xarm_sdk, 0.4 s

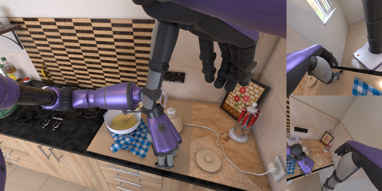R 553 99 598, 0 0 -100, 100 0 0, 168, tips 26 -19 216, 37 182 218, 7 183 219, -22 184 213, -49 181 180. L 575 225 72, 0 0 -100, 11 99 0, 34, tips 26 -51 218, 42 -112 219, 11 -112 219, -17 -71 116, -37 -69 104. Camera 330 -118 823, 36 70 -63, 87 -49 -5
right.set_servo_cartesian([553.5, 99.4, 597.8, 180.0, 0.0, 90.0])
right.set_gripper_position(850)
right.move_thumb(26.2, -18.5, 216.2)
right.move_index(36.9, 182.4, 218.3)
right.move_middle(6.9, 183.1, 219.3)
right.move_ring(-21.9, 183.8, 212.8)
right.move_little(-49.1, 180.7, 180.0)
left.set_servo_cartesian([575.4, 225.5, 71.9, -180.0, 0.2, 173.9])
left.set_gripper_position(174)
left.move_thumb(26.2, -51.3, 217.5)
left.move_index(41.8, -111.5, 219.3)
left.move_middle(10.8, -112.4, 219.5)
left.move_ring(-17.0, -70.5, 115.9)
left.move_little(-37.0, -68.6, 104.1)

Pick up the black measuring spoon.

right.set_servo_cartesian([553.5, 99.5, 597.7, 180.0, 0.0, 90.0])
left.set_servo_cartesian([577.4, 227.7, 40.8, -179.9, 0.2, 173.9])
left.move_thumb(26.2, -51.4, 217.5)
left.move_index(41.2, -110.8, 218.9)
left.move_middle(10.8, -112.5, 219.5)
left.move_ring(-17.1, -70.5, 116.1)
left.move_little(-37.4, -69.1, 103.3)
